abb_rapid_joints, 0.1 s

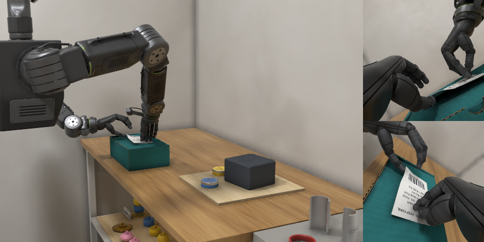R joints 105 -8 -138 80 15 4 112, 497 169 93, -4 17 -98, 41 90 14, 0, tips 12 42 100, 22 41 105, 3 38 103, -11 42 102, -24 44 92. L joints 46 79 -97 121 106 52 -32, 465 261 112, 74 -32 -59, -61 4 -79, 25, tips 12 -20 105, 17 -57 106, 3 -58 106, -10 -58 102, -23 -60 92. Torso joints 746. Base. Camera -186 -1322 464, 48 86 -18, 87 -49 -1
T_ROB_R: MoveAbsJ [104.9,-7.5,-138.4,79.9,14.9,3.6,112.0], vmax, fine, tool0;
T_ROB_R: g_MoveTo 0.0;
T_ROB_R: Set_thumb [12.4,41.9,99.8];
T_ROB_R: Set_index [21.9,41.3,105.3];
T_ROB_R: Set_middle [3.3,38.0,103.4];
T_ROB_R: Set_ring [-10.7,42.0,102.4];
T_ROB_R: Set_little [-23.5,44.1,92.0];
T_ROB_L: MoveAbsJ [45.9,78.8,-96.7,121.2,105.6,51.6,-32.3], vmax, fine, tool0;
T_ROB_L: g_MoveTo 24.8;
T_ROB_L: Set_thumb [12.3,-20.0,104.6];
T_ROB_L: Set_index [17.4,-57.3,105.6];
T_ROB_L: Set_middle [3.0,-57.6,105.6];
T_ROB_L: Set_ring [-10.2,-57.9,101.9];
T_ROB_L: Set_little [-23.3,-59.9,91.7];
Set_torso [746.1];
Set_base [0.0,0.0,0.0];

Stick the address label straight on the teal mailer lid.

T_ROB_R: MoveAbsJ [103.6,-8.0,-138.4,78.7,14.7,3.5,111.6], vmax, fine, tool0;
T_ROB_R: g_MoveTo 0.2;
T_ROB_R: Set_thumb [7.4,36.2,101.6];
T_ROB_R: Set_index [21.6,41.9,105.5];
T_ROB_R: Set_middle [2.8,41.0,105.0];
T_ROB_R: Set_little [-23.4,44.0,92.0];
T_ROB_L: MoveAbsJ [45.9,78.8,-96.7,121.1,105.6,51.5,-32.3], vmax, fine, tool0;
T_ROB_L: g_MoveTo 24.4;
T_ROB_L: Set_thumb [12.3,-21.1,104.6];
T_ROB_L: Set_index [17.4,-57.4,105.5];
T_ROB_L: Set_ring [-10.3,-57.7,101.9];
T_ROB_L: Set_little [-23.1,-60.2,91.3];
